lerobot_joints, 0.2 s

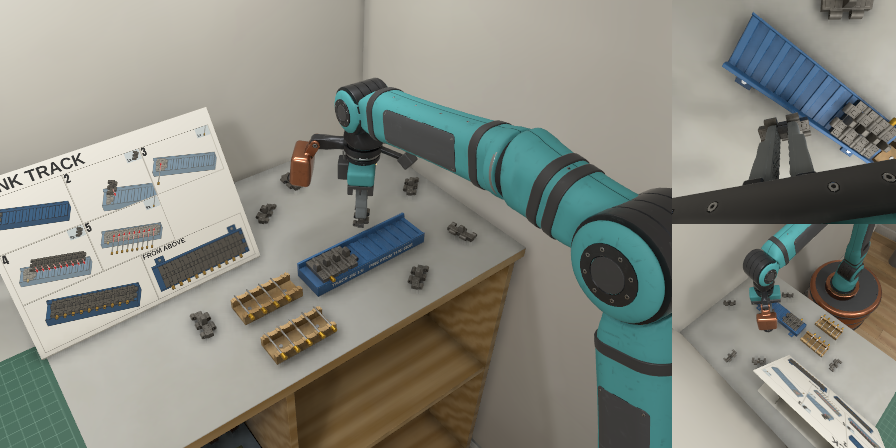R joints -12 13 90 0 76 -54, 773 151 80, 0 0 -100, -91 41 0, 11. Camera -109 496 824, 73 -24 -64, -32 -95 0
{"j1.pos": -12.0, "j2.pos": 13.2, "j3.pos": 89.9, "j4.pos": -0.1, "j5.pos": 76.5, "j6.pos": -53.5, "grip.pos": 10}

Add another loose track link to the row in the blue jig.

{"j1.pos": -14.0, "j2.pos": 10.2, "j3.pos": 93.5, "j4.pos": -0.1, "j5.pos": 76.0, "j6.pos": -74.1, "grip.pos": 0}
